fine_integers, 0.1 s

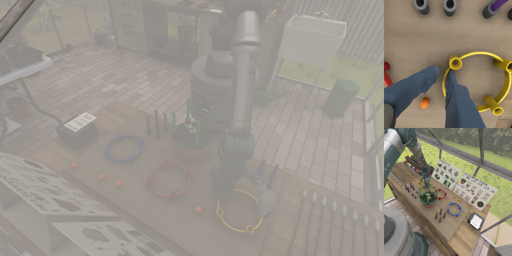R 484 388 861, 0 0 -100, 2 100 0, 22. Base. Camera 885 570 1533, -57 -49 -66, -68 73 4
48447,38823,86058,299,31406,-5,2151,0,0,0

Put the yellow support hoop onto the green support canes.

48493,38635,84830,298,31384,21,2151,13,26,1
